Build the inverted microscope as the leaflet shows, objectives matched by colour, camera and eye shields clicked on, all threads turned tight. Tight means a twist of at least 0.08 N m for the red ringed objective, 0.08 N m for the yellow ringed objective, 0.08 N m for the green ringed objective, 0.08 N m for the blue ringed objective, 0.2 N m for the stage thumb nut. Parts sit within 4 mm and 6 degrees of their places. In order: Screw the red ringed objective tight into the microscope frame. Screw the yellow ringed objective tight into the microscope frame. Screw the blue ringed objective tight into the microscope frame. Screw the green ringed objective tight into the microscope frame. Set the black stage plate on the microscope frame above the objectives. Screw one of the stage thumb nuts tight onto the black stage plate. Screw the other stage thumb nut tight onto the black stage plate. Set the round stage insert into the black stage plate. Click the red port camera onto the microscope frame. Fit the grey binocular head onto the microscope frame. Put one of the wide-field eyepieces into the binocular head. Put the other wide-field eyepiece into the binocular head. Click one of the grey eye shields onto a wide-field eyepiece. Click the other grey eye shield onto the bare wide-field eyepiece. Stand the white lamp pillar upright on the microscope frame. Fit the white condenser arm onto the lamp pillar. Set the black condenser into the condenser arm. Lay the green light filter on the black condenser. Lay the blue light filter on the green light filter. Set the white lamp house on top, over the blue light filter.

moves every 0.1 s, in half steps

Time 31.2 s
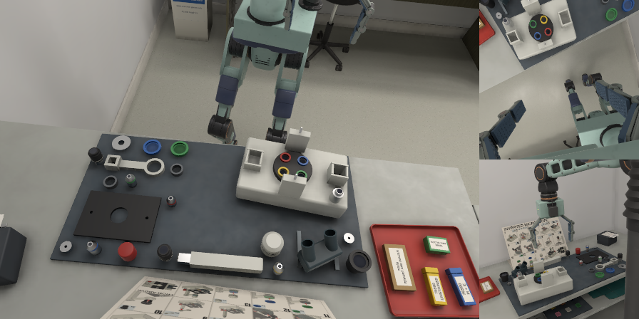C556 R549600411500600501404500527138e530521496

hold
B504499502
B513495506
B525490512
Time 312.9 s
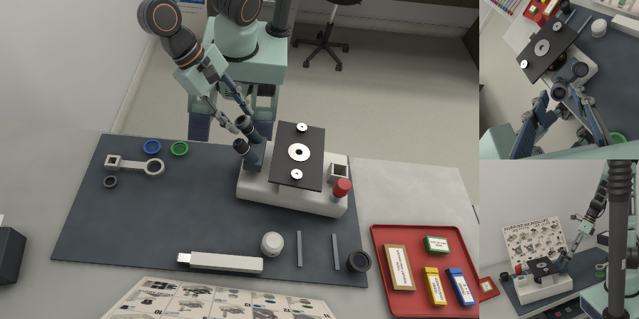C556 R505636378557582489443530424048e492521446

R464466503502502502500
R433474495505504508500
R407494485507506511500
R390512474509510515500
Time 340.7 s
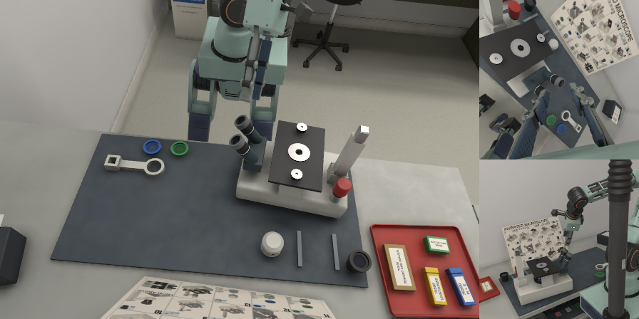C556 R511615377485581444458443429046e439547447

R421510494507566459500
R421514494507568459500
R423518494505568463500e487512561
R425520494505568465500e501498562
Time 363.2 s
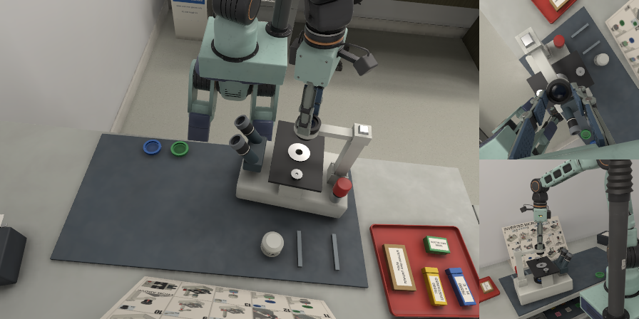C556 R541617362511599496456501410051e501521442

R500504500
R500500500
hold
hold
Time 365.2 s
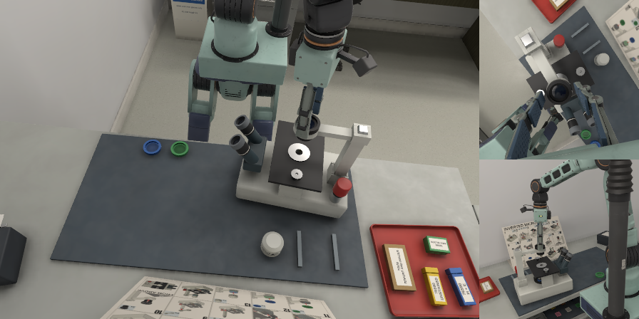C556 R541617362511599496456501410066e504521443

hold
Re512500503
hold
hold
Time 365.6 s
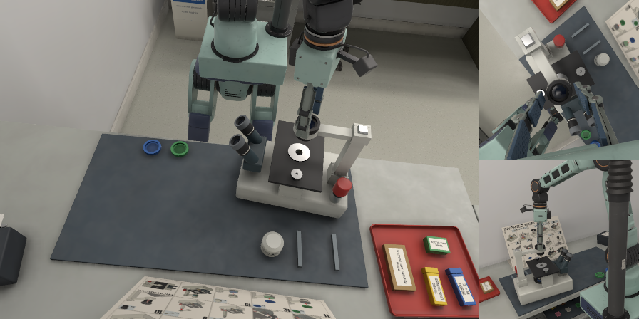C556 R542617362511599496456501410066e506521444

Re510500503
hold
hold
Re510500503
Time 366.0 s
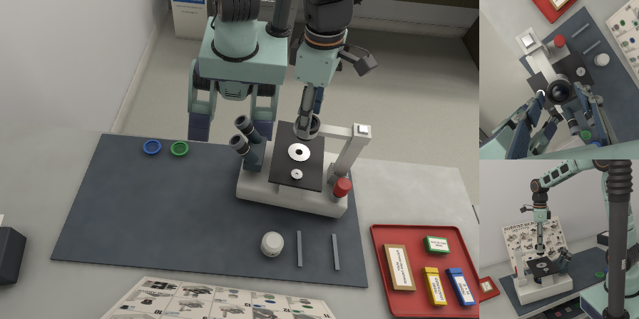C556 R541617362511599496456501410066e507521445

hold
hold
R494480500e507498510
R484462505502502500500
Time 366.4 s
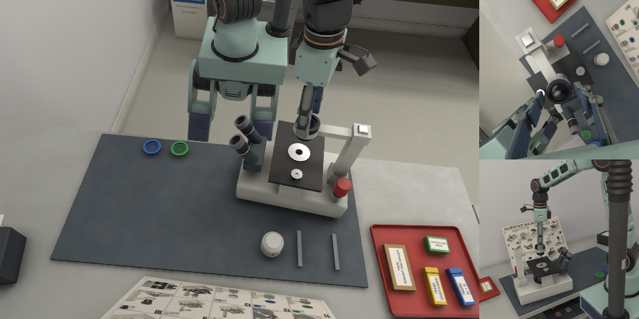C556 R541616362511599496456501410066e509521446

R461470515502506500500
R425496522502512502500
R404518528502516502500
R396534532502518504500
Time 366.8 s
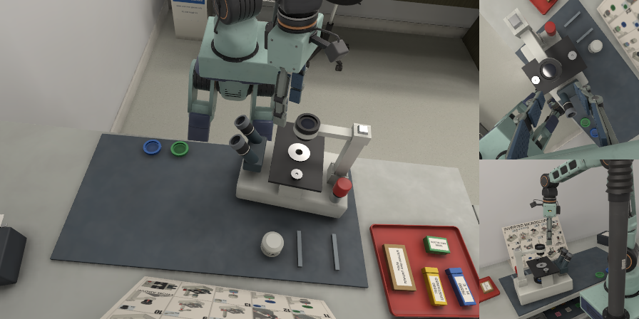C556 R527614367510599497449502414066e504520452

R394542532504522504500
R394546532504524504500
R394552530504526506500
R396554530504528506500
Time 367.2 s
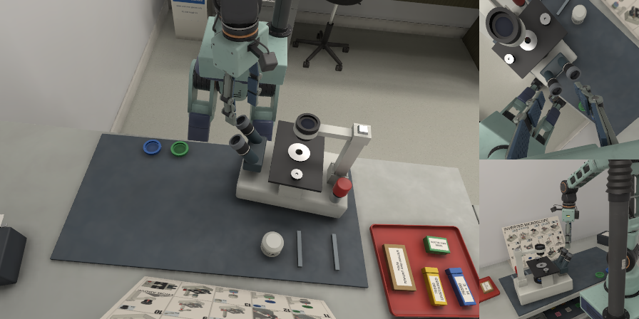C556 R503624374507600498434503425066e500519456

R402558530504528506500
R404560530502526506504
R404566530502526506500
R408572529502526506500
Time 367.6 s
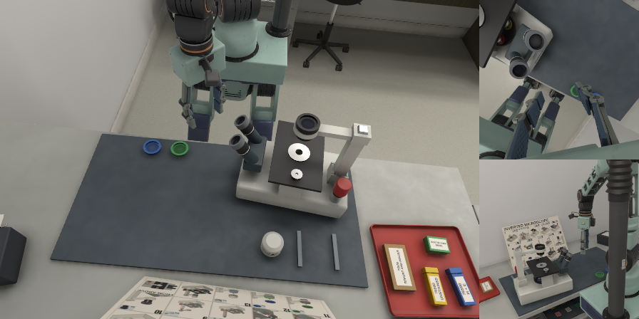C556 R482638381504600499420503440070e500520452

R414582527502524506500
R427584522502520506500
R447584516502516506500
R465584511500512504500e503526415
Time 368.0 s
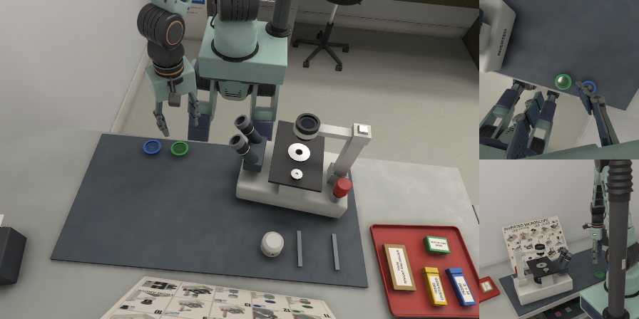C556 R466656386501600501411502454070e501523435

R482564503
R494544500500502502500
R500522500
R502506500
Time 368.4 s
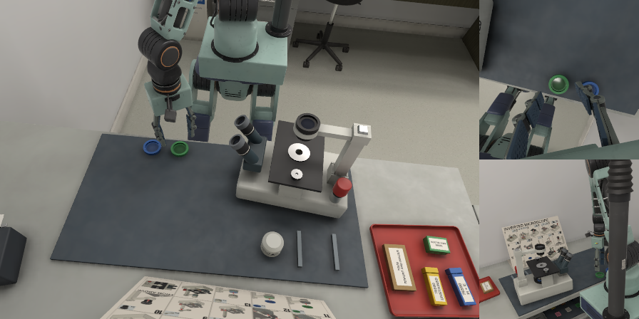C556 R464667387500600501410501456070e501527425

hold
hold
R500516500
R500534500
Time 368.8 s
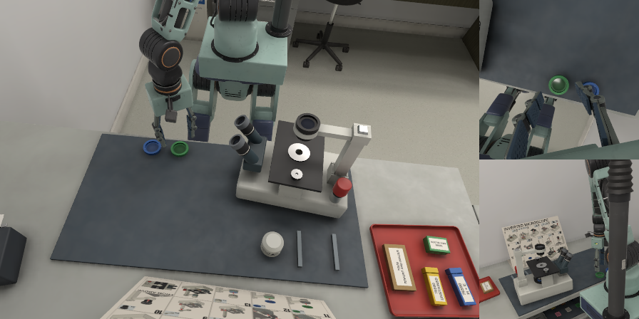C556 R464667387500600501410501456070e501527424

R500544500
R500542500
R500536500
R500528500
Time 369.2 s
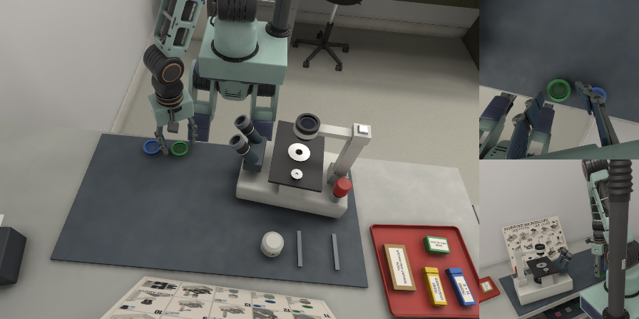C556 R464676387500600501410501456070e498531416

hold
R500504500
hold
R500500500500500500478
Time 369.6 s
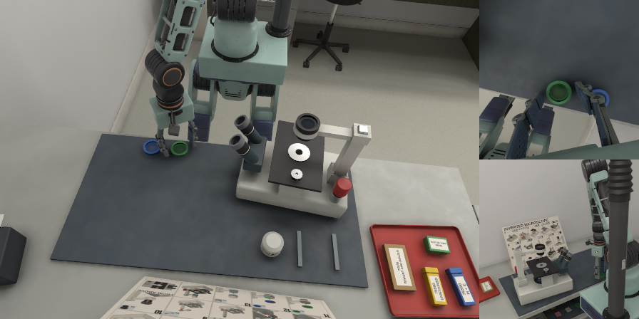C556 R464679387500600501410501456070e497532414

hold
hold
hold
hold
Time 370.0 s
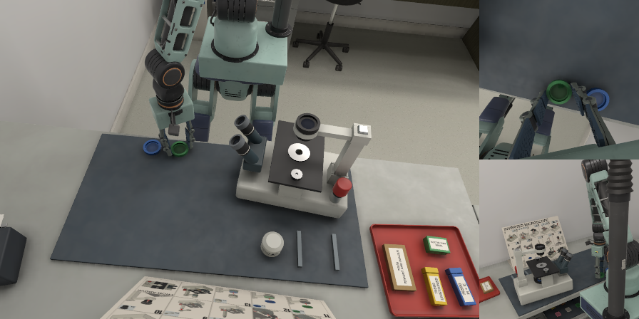C556 R464679387500600501410501456051e497532414

hold
R500500500500500500495
hold
hold
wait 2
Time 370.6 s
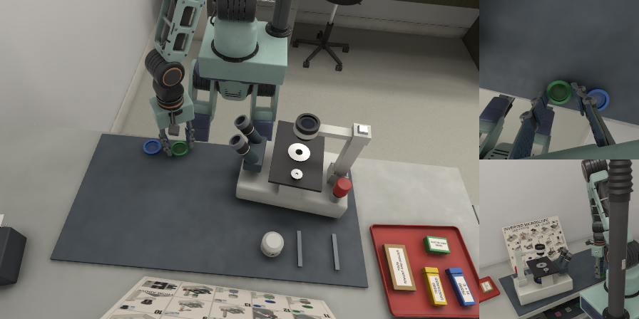C556 R464679387500600501410501456051e497532414

R500476500
R502448496500498500500
R511420489500490500500
R523404482500484500500
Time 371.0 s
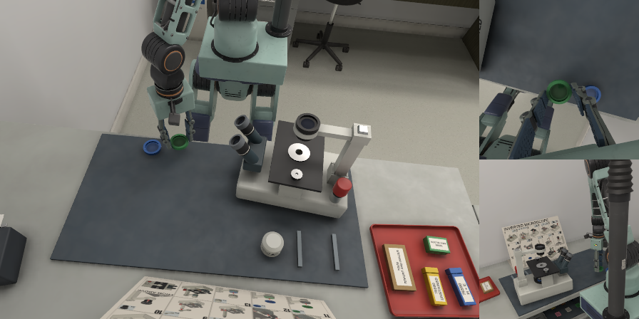C556 R466666385500600500412500452051e500527423

R538396477500478500500
R552398474500474498500
R562404471502472498500
R570410470502470498500
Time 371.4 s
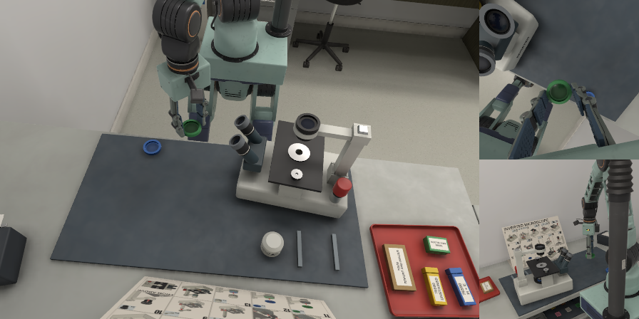C556 R477644380501600501423501436051e502521443

R578418472500468498500
R584420473500466498500
R588424473500466498500
R594428471500466498500
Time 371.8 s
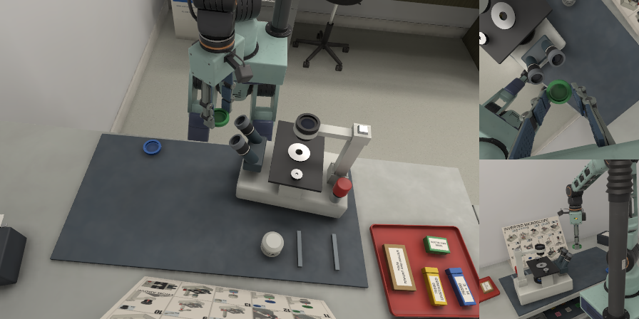C556 R495627373501600500442501418051e501520452

R596434474500466498500
R598438474500466498500
R600444474500470496500
R604448474500472496500
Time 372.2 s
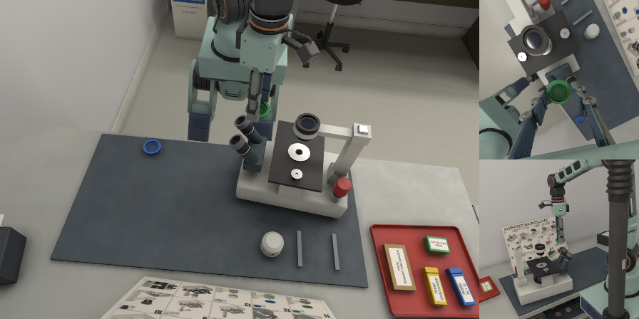C556 R517613368502600501463501407051e504520452

R602454476498474498500
R599462478498476498500
R587480481500482498500
R571498484500488498500
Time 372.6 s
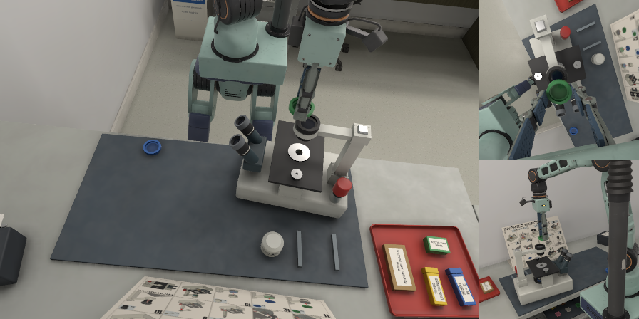C556 R538607363502600500479501402051e509521446

R541516491
R514526497
R500520500
hold
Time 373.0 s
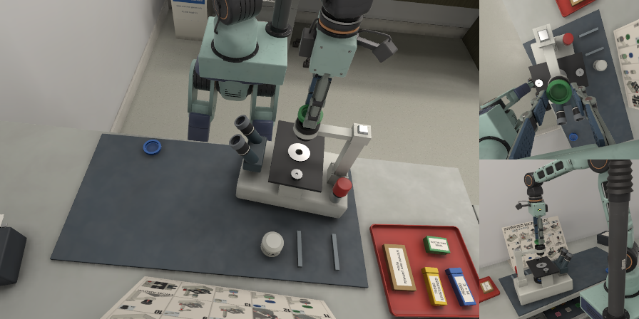C556 R541610362503600500480501402051e511521443

R500500500500498500500
hold
hold
R500506500503500510500
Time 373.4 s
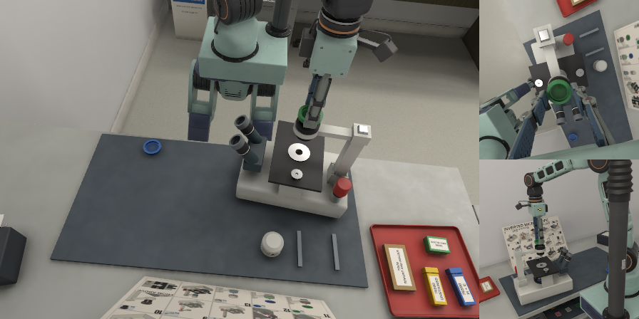C556 R541611362502600500481501402051e511521443

R500510500504500520500
R504512498503500518500e529506484
R504508500501500512500
R500506500500500506500
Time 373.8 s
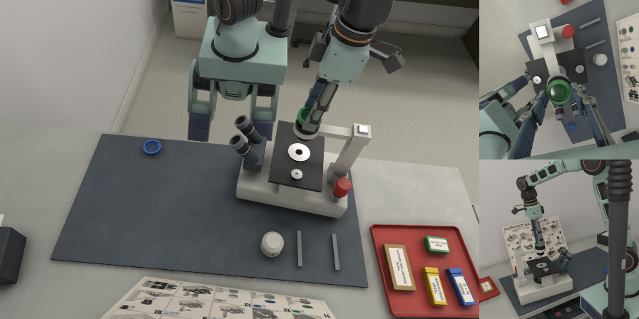C556 R542613362490599502481500402051e516523440

R500508500
R504506498
R506504500500500498500
R502504500497500490500
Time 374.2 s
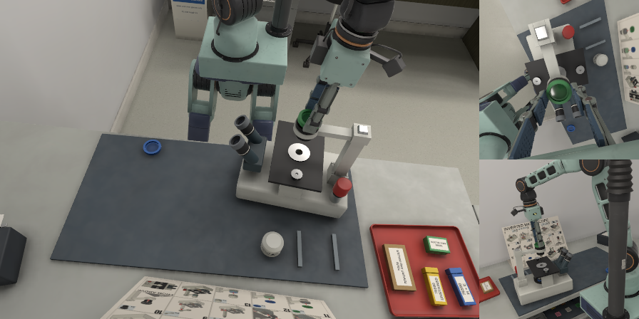C556 R542614362491600502481501402051e517523439

R496504500497500484500
R494502500497500484500
R496502500497500488500
R498502500
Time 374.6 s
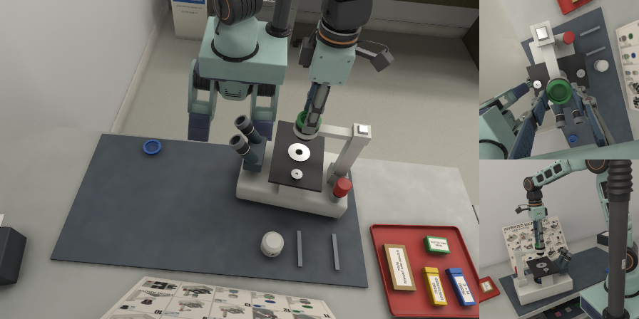C556 R541615362502600500481500402051e513522442

hold
hold
R500500500500500500515
hold
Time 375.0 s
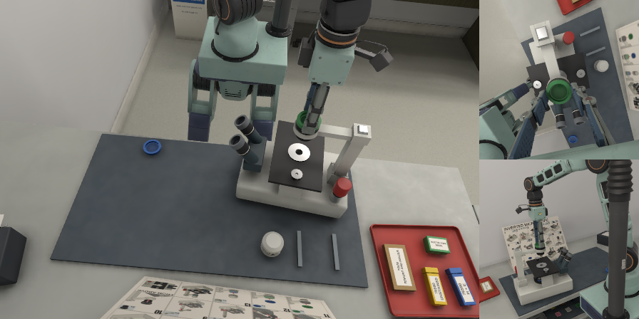C556 R541615362502600500481500402053e513522442

hold
hold
hold
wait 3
R494482502502502500500
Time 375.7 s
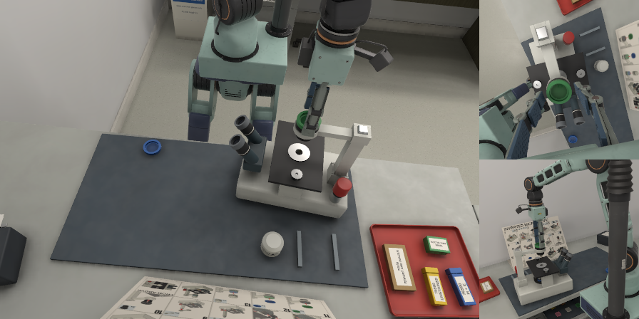C556 R541615362502600500481500402066e513522442

R482468505502504500500
R451482512500510500500
R419506520500518500500
R400526526500526500500
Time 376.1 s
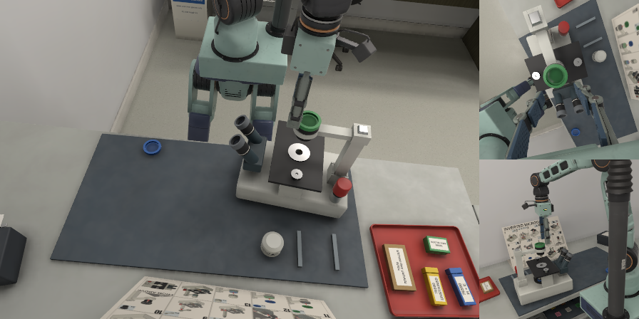C556 R534611364502600500475501403066e508520447

R396538526500530500500
R394546526502534502500
R394548526502538502500
R398550526500540502500
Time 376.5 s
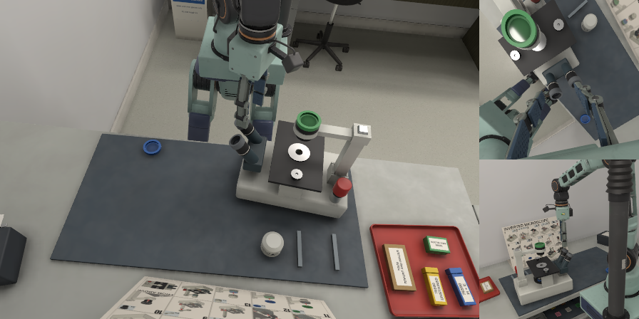C556 R511620370502600501453502412066e503520452

R396552526500542502500
R396552526502542502500
R396556526502542502500
R398556524500542504500
